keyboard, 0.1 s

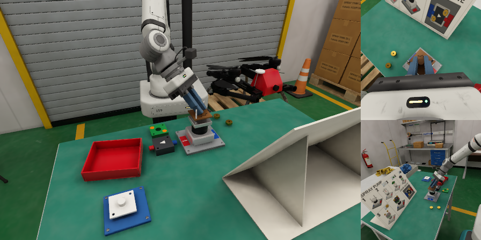R 51 325 547, 58 76 -29, -44 -1 -90, 16. Camera 445, -1 55 83, 100 3 0

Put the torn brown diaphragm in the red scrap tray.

> r8 x8
